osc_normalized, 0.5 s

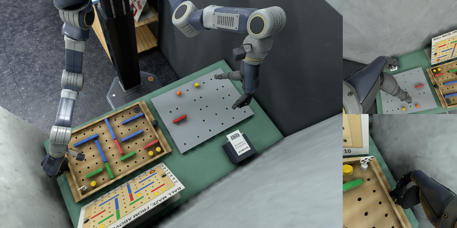R 503 -569 70, -7 -3 -100, 48 -87 0, 25, tips 15 25 124, 24 64 125, 6 65 125, -10 43 56, -22 42 51. L 648 96 464, -30 -29 -91, -93 -13 34, 96, tips 15 12 123, 21 -106 124, 4 -106 125, -13 -107 122, -28 -104 102. Base. Camera 808 -269 1035, -29 26 -92, 50 86 8

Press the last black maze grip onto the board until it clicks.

[0.001, 0.007, -0.117, -0.010, -0.008, 0.001, 0.81, 0.008, 0.040, -0.019, -0.001, -0.007, -0.004, 0.002, -0.009, -0.009, 0.000, 0.000, 0.000, 0.000, 0.000, 0.000, -0.005, 0.010, 0.001, 0.000, 0.000, 0.000, -1.00, 0.000, 0.000, 0.000, 0.000, 0.000, 0.000, 0.000, 0.000, 0.000, 0.000, 0.000, 0.000, 0.000, 0.000, 0.000, 0.000, 0.000, 0.000]
